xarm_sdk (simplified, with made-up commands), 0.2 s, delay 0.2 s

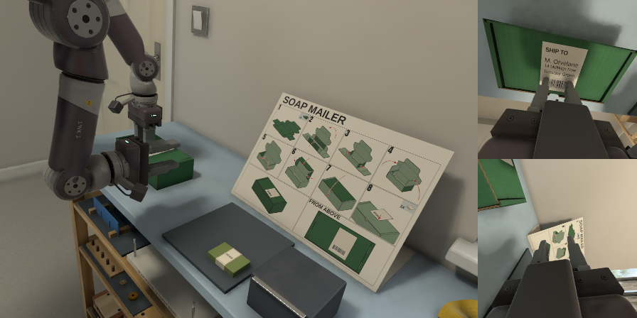R 473 -159 146, 100 3 -5, 5 0 100, 40. L 517 40 76, -1 0 -100, -1 -100 0, 33. Base. Camera 89 -735 479, 65 62 -43, 72 -68 11
right.set_servo_cartesian([473.3, -159.3, 146.0, 92.6, 0.0, 91.9])
right.set_gripper_position(359)
left.set_servo_cartesian([516.9, 39.5, 75.5, -179.8, 0.3, -0.4])
left.set_gripper_position(303)
base.move(0.0, 0.0, 0.0)

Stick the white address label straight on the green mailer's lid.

right.set_servo_cartesian([474.2, -159.0, 145.6, 92.7, 0.0, 91.9])
left.set_servo_cartesian([518.4, 43.0, 103.2, -181.6, 0.4, -0.4])
left.set_gripper_position(457)
base.move(0.1, 0.0, 0.0)
